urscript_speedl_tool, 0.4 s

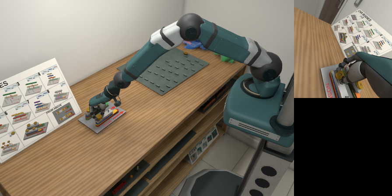R -200 858 894, 0 100 0, -100 0 7, 0, tips 1 36 125, 29 58 125, 6 44 70. Base. Camera 924, 2 64 77, 100 -3 0

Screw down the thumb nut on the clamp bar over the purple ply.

speedl(in_tool([0.000, 0.000, 0.000, 0.00, 0.00, 0.00]), a=5)
rq_move(255)
set_thumb([0.011, -0.004, -0.006])
set_index([-0.010, 0.006, -0.003])
set_middle([0.000, 0.000, 0.000])
set_base([0.000, 0.000, 0.000])
